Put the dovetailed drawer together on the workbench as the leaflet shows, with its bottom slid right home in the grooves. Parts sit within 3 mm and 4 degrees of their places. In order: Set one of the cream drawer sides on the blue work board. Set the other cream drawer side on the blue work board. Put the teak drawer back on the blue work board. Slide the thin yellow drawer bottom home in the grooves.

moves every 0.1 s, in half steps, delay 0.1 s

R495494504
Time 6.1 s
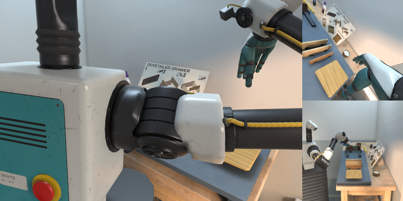C519 R569529398500600500525500597096t515488623i521606624m504606625r487607622l472604602e585523309

R495488504e497494495
R496476502e492464484
R496458500e484428470
R496442502e470384454
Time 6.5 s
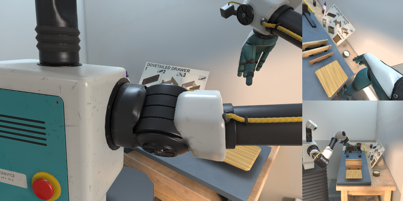C519 R570527398500600500525500597096t515488623i521606624m504606625r487607622l472604602e584520307

R495432503e460358452
R494434505e465376468
R494438507e479406483
R497446508e493436494
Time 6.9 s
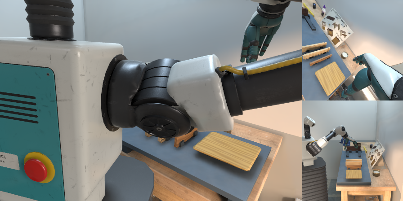C519 R569514397500600500525500597096t515488623i521606624m504606625r487607622l472604602e575489297

R500450509e500450500
R499454507e508464503
R498464505e524494513
R495478504e524510513
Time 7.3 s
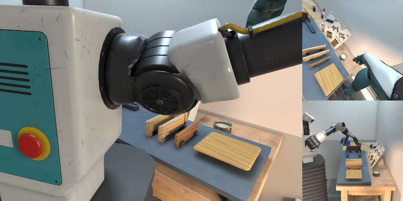C519 R569505398500600500525500597096t515488623i521606624m504606625r487607622l472604602e575480297

R496490506
hold
hold
hold
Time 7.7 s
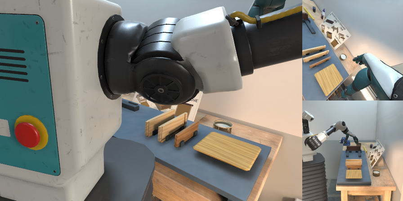C519 R569505398500600500525500597096t515488623i521606624m504606625r487607622l472604602e577480298

hold
hold
B500505501
B499512502
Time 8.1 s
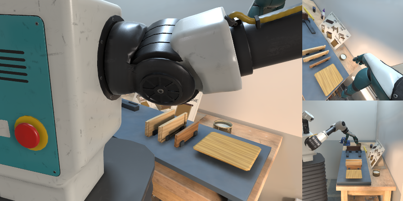C519 R569505398500600500525500597096t515488623i521606624m504606625r487607622l472604602e576480298

B498520504
B498527505
R487492506 B497534506
B496541507
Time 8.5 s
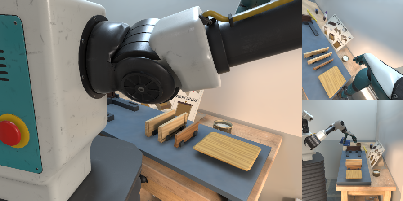C519 R559505401500600500524500597096t515488623i521606624m504606625r487607622l472604602e569479300

B496546509
B496551510
B495556511
B495559511
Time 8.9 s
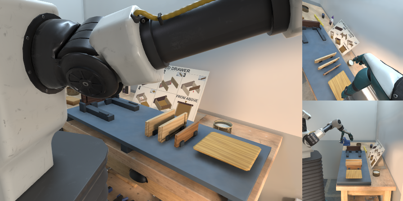C519 R537505407500600500521500598096t515488623i521606624m504606625r487607622l472604602e550480306

B495563512
B494566512
B494567512
B494566512
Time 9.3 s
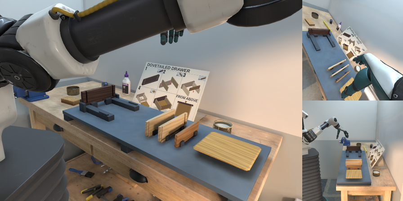C519 R503505415500600500517500598096t515488623i521606624m504606625r487607622l472604602e518480316

B494566513
B494565513
B495562512
B495559511
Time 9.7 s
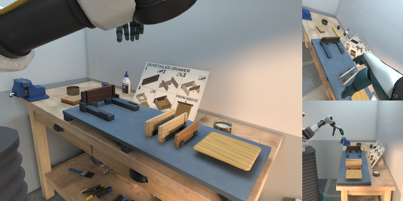C519 R472505421500600500514500599096t515488623i521606624m504606625r487607622l472604602e491481323

B495556510
B495551509
B496545508
B497540508
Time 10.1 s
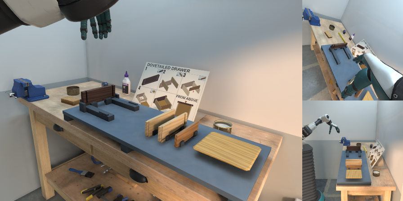C519 R449504425500600500511500599096t515488623i521606624m504606625r487607622l472604602e474481326

B497534507
B498526505
B498519503
B499511502
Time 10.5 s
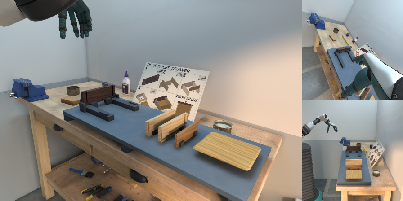C519 R434504427500600500509500600096t515488623i521606624m504606625r487607622l472604602e460481330

hold
hold
hold
hold
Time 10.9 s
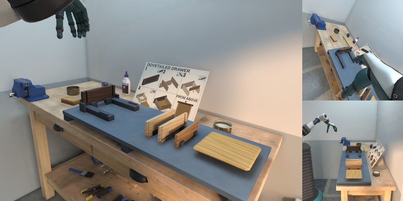C519 R434505427500600500509500600096t515488623i521606624m504606625r487607622l472604602e457481330

hold
hold
hold
hold
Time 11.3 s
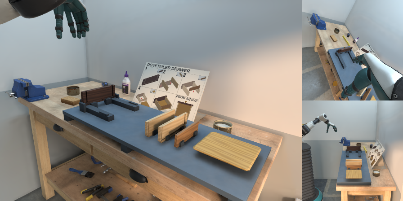C519 R432505427500600500509500600096t515488623i521606624m504606625r487607622l472604602e456480329

hold
hold
hold
E497499
E479496
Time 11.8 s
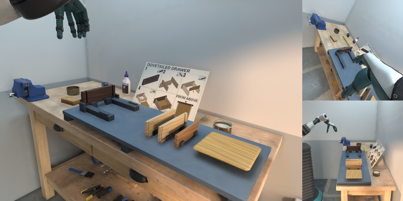C519 R433505427500600500509500600096t515488623i521606624m504606625r487607622l472604602e456481330

E449491
E418486
E401483
E405484
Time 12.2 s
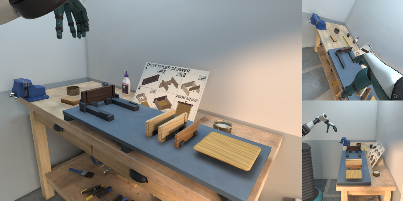C519 R433505427500600500509500600096t515488623i521606624m504606625r487607622l472604602e456481330

E431488
hold
hold
hold
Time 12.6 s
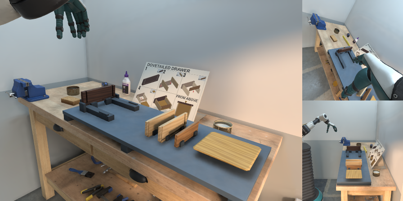C519 R433505427500600500509500600096t515488623i521606624m504606625r487607622l472604602e456480330

hold
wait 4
Ri501500500r500489501l500498501
Ri502500500m501500500r500458494l502476507
Ri502500500m502500500r502437467l506446496
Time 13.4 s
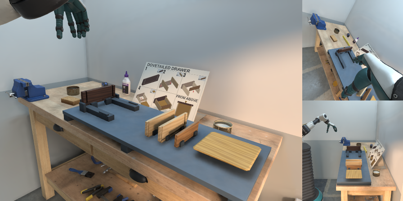C519 R433505427500600500509500600096t515488623i521606624m504606625r488604622l472604603e456480330

Rm502500500r503449447l507439468
Rr502476456l504462454
Rr501496479l502489463
Rl500500484
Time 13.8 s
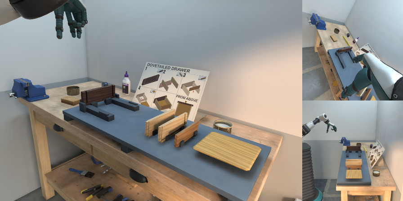C519 R433505427500600500509500600096t515488623i523606624m506606625r490540574l478538577e456480330

Rt500501500i501499500m500499500r500501495l501500494
R511506511496492499500t500512501i501485501m500488500r500501496
R536520521491482497500i500485501
R560536531490470496500t500514501i500487500m500488500
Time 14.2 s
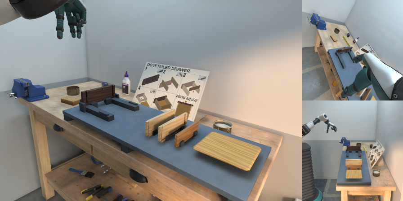C519 R434505427500600499507501600096t515491624i524601625m506603625r490540567l479539560e457481330

R578554535489462494500t500512500i500488500m500488500
R587564535491458494500t500513500i500488500m500488500
R589568532496458493500t500513500i500488500m500488500
R584564532501458493500t500512500i500488500m500488500e509558531
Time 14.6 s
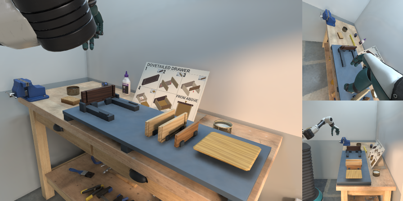C519 R448515433504600493484508598061t515508624i524582625m506586625r490540566l479539559e462495339

R585560531507460490500t500510500i500495500m500488500e504546524
R585558531513460487500t500509500i500495500m500493500e503564528
R586560532517462486500t500502500i500497500m500495500e500582540
R588564531518464484500t500503500m500497500
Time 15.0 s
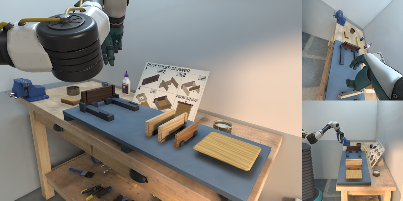C519 R466528439510599498458506591036t515521624i524573625m506572625r490540566l479539559e463508346

R586568529521466481500t501508498i499495499m500494498r500500499
R586568526524468479500t500502500i500499500m500499500
R586570523527470476500t500508498i500495499m500496499l500501499
R585570522528474474500t499497501i500502501m500502501l500500501
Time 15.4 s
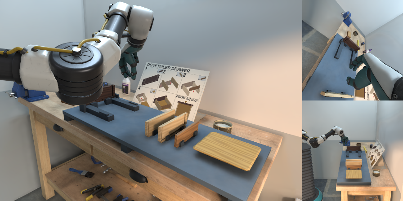C519 R484542446519597516438500579025t516527624i523568625m506568624r490540566l479539559e462520351

R585572522531476472500l500500501
R582572522532482470500l500500501
R581572521532486467500i500501500
R568562517528490469500
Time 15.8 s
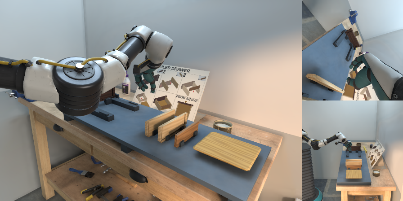C519 R502556451531587539426497567029t515525624i523569626m506569625r490540566l479539560e460528355

R552548512522494474500
R533528507514498483500
R514512503507500490500
R501502499503500494500
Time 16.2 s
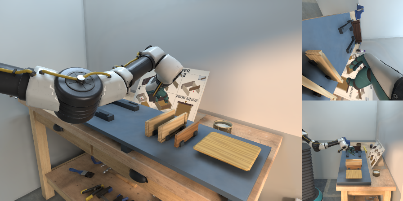C519 R514567455542574553423499563030t515524625i523569626m506569625r490540566l479539560e458533358

R497498497
hold
hold
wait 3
R491494497
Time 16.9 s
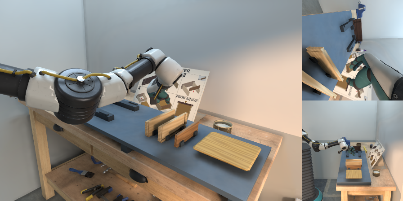C519 R515568455544572554422500563030t515524625i523569626m506569625r490540566l479539560e458534358

R490492496
hold
hold
hold
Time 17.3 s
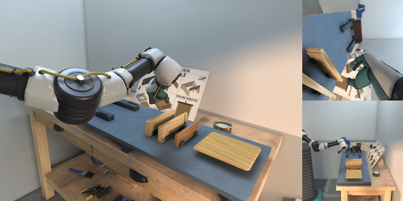C519 R514567455544572554422500563030t515524625i523570626m506569625r490540566l479539560e459533357

R497516497
R496540496
R494558494
R494560494
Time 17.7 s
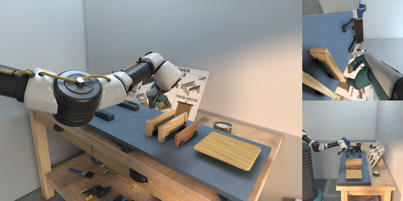C519 R514572454544572554423500563030t515524625i523570626m506569625r490540566l479539560e458534357

R494560494
R494560494
R494554494
R494542494
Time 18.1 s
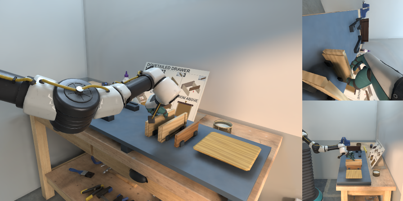C519 R514585454544572554422500563030t515524625i523570626m506569625r490540566l479539560e456539358

R496522496
hold
hold
hold
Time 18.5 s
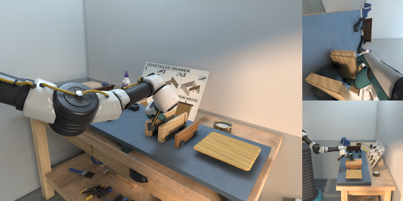C519 R514590453544572554422500563030t515524625i523570626m506569625r490540566l479539560e455542360

hold
hold
R497494497
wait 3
Rt500506500i500494500m500495500
hold
Rt500506500i500494500m500495500
Rt500505500i500494500m500495500
